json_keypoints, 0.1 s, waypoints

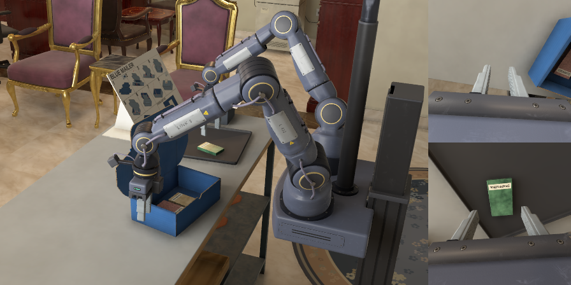R 508 -222 96, 0 0 -100, -29 -96 0, 73. L 446 441 138, 7 1 -100, 11 -99 0, 30. Base. Camera -143 1520 945, 31 -84 -44, -94 -35 2
{"right": {"points": [508.1, -222.3, 216.3, 521.1, -177.4, 96.3, 494.4, -266.9, 96.3]}, "left": {"points": [437.6, 440.1, 258.1, 448.2, 416.3, 138.3, 442.9, 466.1, 138.4]}, "base": [0.0, 0.0, 0.000]}

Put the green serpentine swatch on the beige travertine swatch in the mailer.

{"right": {"points": [509.6, -225.7, 214.5, 522.9, -181.1, 94.5, 496.1, -270.5, 94.6]}, "left": {"points": [437.9, 441.0, 258.0, 448.1, 416.8, 138.2, 442.8, 466.7, 138.2]}, "base": [0.1, -0.6, 0.000]}
